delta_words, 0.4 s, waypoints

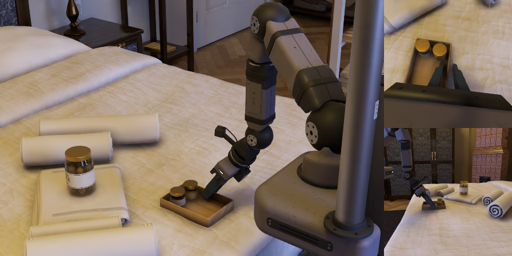R 35 946 1535, -45 82 36, 63 0 78, 30. Camera 1033, -1 44 90, 100 2 0

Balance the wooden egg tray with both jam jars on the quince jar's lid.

R right 0 close 30
